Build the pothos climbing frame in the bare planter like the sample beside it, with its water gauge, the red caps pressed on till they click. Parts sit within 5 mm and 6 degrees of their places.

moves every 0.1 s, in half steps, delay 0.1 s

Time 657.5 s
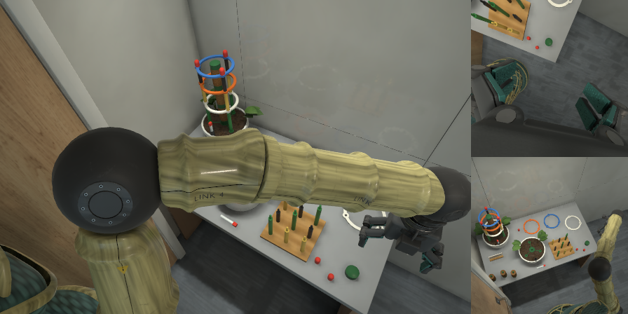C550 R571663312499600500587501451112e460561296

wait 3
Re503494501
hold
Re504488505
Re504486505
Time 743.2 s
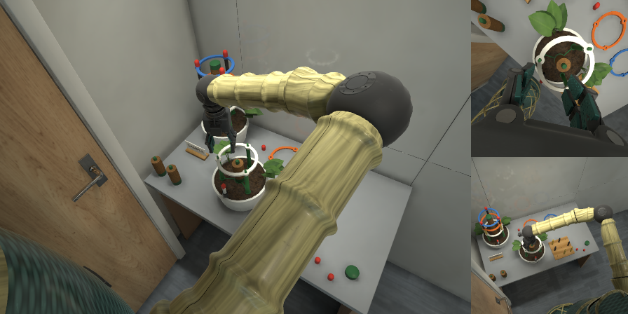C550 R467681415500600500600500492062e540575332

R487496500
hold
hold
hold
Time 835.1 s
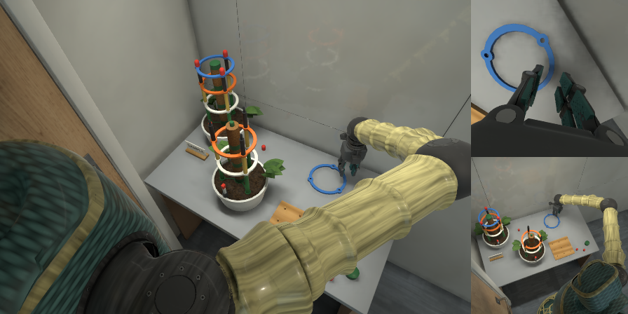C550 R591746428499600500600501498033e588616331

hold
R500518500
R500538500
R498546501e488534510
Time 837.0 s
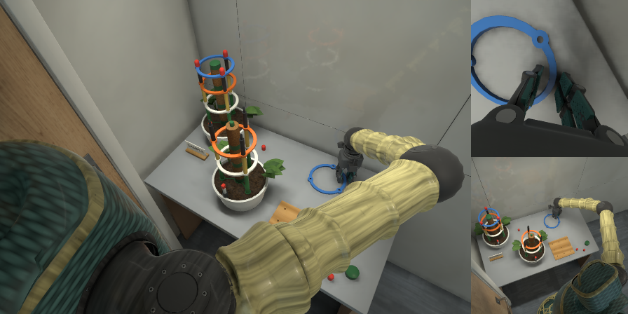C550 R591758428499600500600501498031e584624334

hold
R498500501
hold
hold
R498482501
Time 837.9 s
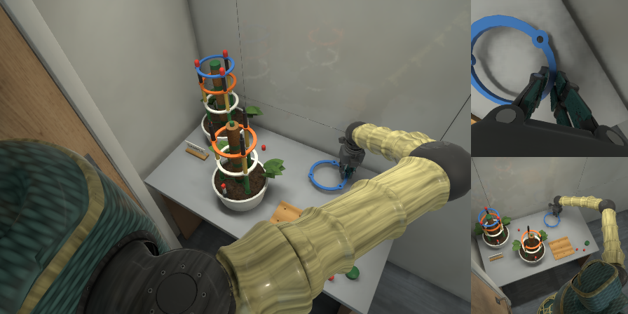C550 R591745428500600501600500498016e588614330

R498390501498502501500e521438468
R500392500e518438469
R498390501e515442474
R497390499
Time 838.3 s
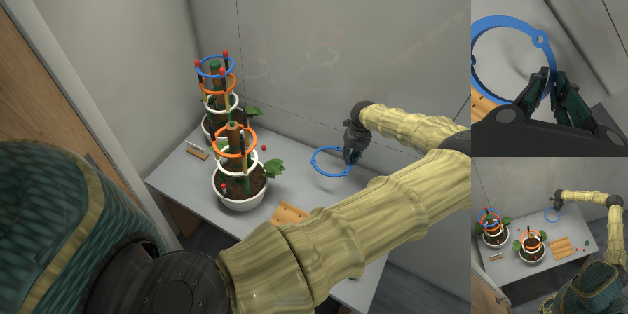C550 R591721428500600500600500497016e593601323

R494390500498502501500e511446474
R485392499e509448470
R470396497e507450475
R455400496500502500500e505454477
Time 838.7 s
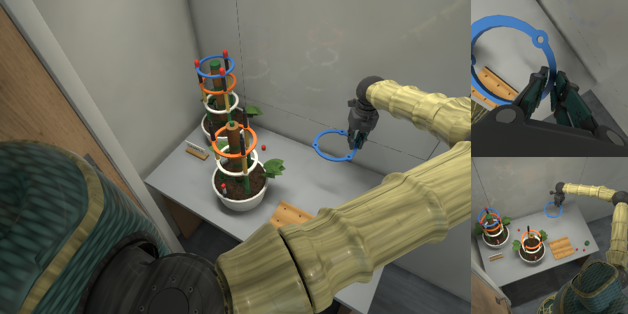C550 R588698427500600500600500496016e595589317

R439410494e503458482
R426420492
R418426492498502501500
R411436490e494470502
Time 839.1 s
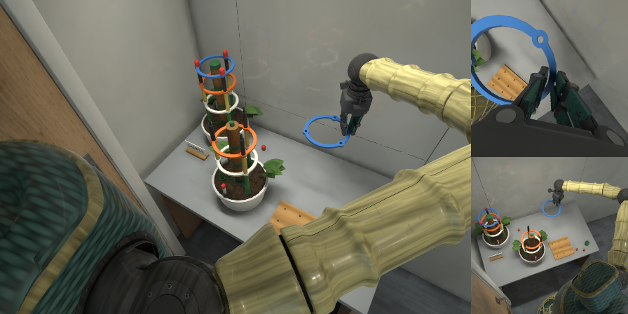C550 R575678426500600501600500495016e595579314

R405444490
R402448489
R402446489499502503500
R402448489e488470514
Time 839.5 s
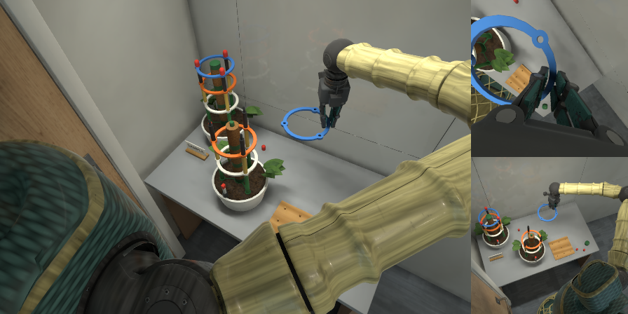C550 R555666423501600500600500494016e593572315

R402448489e487478519
R404450489e484472522
R402448489500502500500e481466525
R402448489e477466528
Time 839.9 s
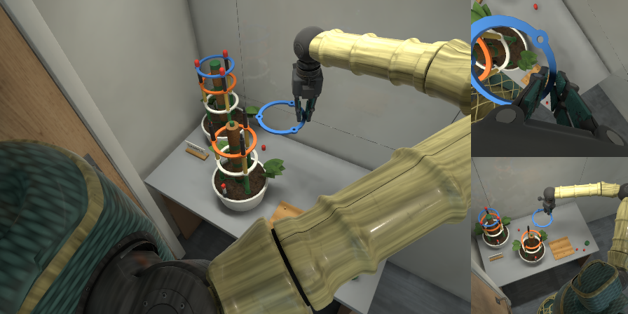C550 R533655421500600500600500493016e590565320

R402448489499502503500e476466529
R402452489e472466532
R402456489e470468537
R409474491e470474539
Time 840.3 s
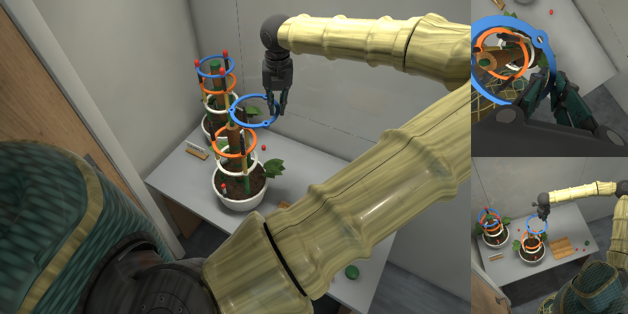C550 R512644418500600500600500492016e583558327

R426508492500502500500e476490537
R452532494
R479542498
R496532499
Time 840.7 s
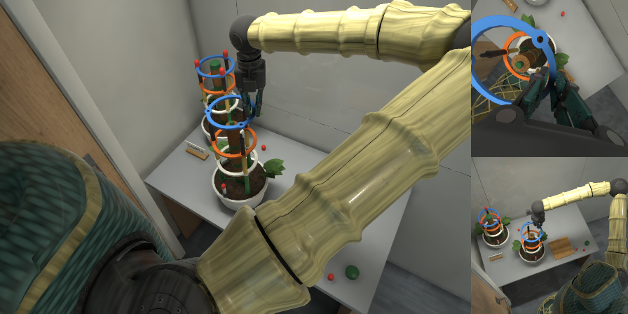C550 R498646416501600500600499491016e579557334

R500514500
hold
hold
hold
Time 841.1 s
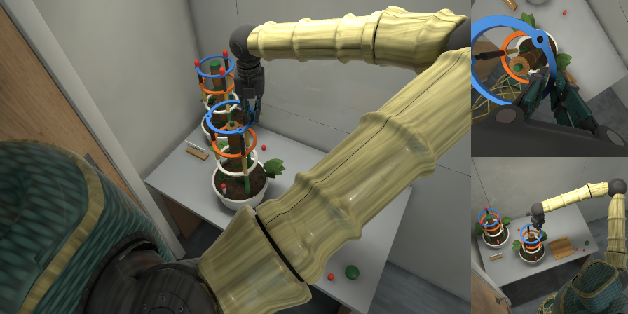C550 R498649416500600500600500491016e579558334

R500508500
R500516500
R500518500e505516503
R500518500
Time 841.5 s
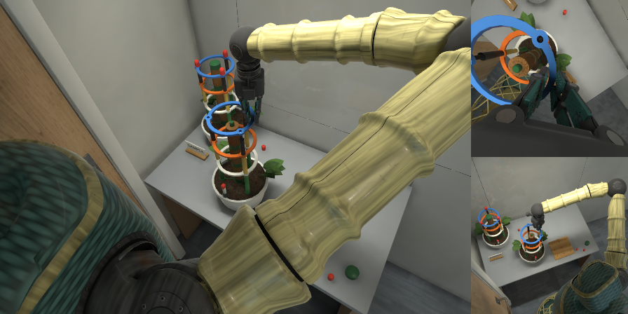C550 R498651417500600500600500491016e579559335

R499520498
R497518499
R498518501
R500516500
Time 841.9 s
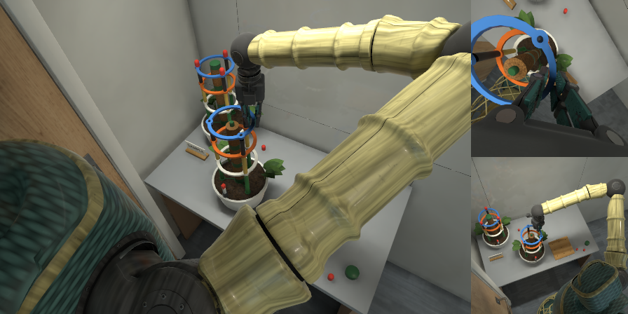C550 R498656416500600500600500491016e579561336

R500510500
hold
R497502499500500500500
hold
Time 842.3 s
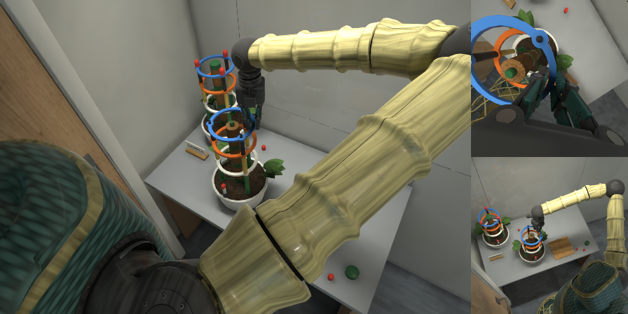C550 R498657416500600500600500491016e580562336

hold
R500502500500500500516
hold
hold
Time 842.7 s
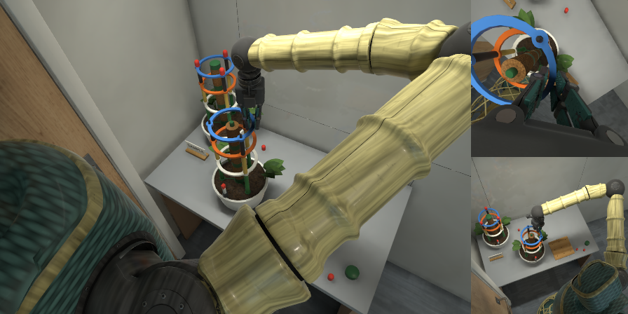C550 R498658416499600500600501491022e580562336

hold
R500494500
R499470498
R503446495e503480482
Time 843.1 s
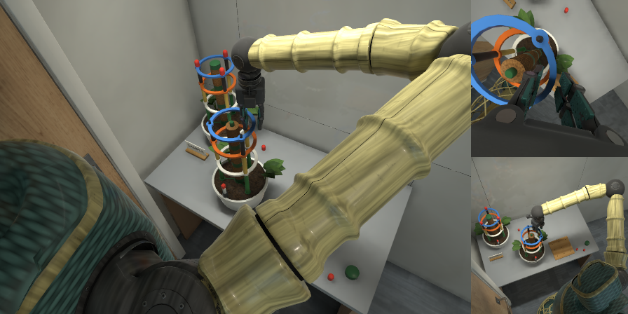C550 R498657416499600500600501491032e580560335

R517450480500502500500e514486466
R532474463500504500500e526494450
R548506447500506500500e537508438
R555538436500506500500e543524432
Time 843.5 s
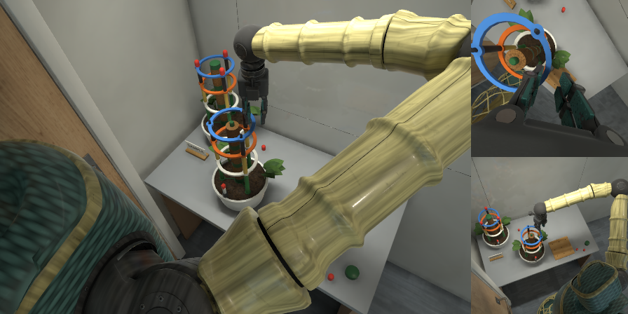C550 R503648411500600500599500489032e585559325

R557554434500506500500e543534430
R555558434498506501500e539536431
R553558435498506501500e536538430
R553556437499506498500e533538431
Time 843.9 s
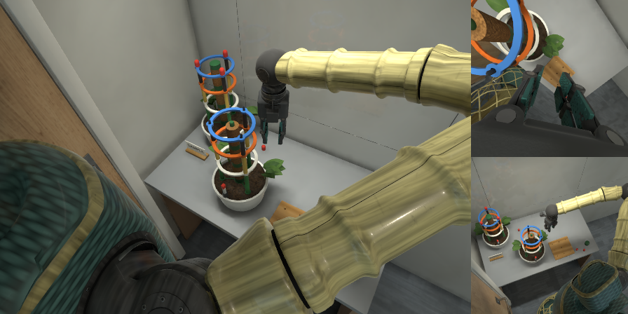C550 R516660396499600500599501484032e594567309

R555558436499506498500e533538425
R553558437500506500500e530538421
R553558437500506500500e525540421
R553558437499506498500e521542422
